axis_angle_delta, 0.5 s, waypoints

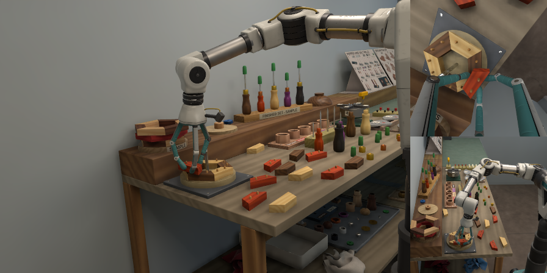R 629 40 72, 17 -3 -99, 12 99 -1, 34, tips 0 -30 200, 15 12 198, -17 12 198. Base. Camera -88 832 403, 62 -75 -22, -78 -62 -7

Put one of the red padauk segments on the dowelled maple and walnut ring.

position: 0.0 0.0 -0.5; rotation: -0.81 -0.59 0.00 0.4; gripper: 3.4; thumb: 0.0 -0.1 0.0; index: 0.0 0.0 0.0; middle: 0.0 0.0 0.0
base: 0.0 0.0 0.0
